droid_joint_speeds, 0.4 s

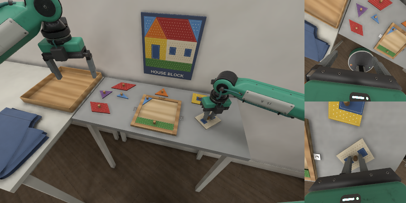R joints 70 59 -79 111 -102 87 -131, 533 -303 21, 0 1 -100, 4 -100 -1, 22. L joints 88 44 -63 103 94 -115 60, 560 234 270, 0 0 -100, 0 -100 0, 110. Torso joints 523. Base. Camera 136 -6 556, 70 -4 -72, -6 -100 0

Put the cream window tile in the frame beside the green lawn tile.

[0.01, 0.00, 0.00, -0.01, 0.02, 0.01, -0.01, 1.00, 0.00, 0.00, 0.00, 0.00, 0.00, 0.00, 0.00, 0.00, 0.000, 0.000, 0.000, 0.000]
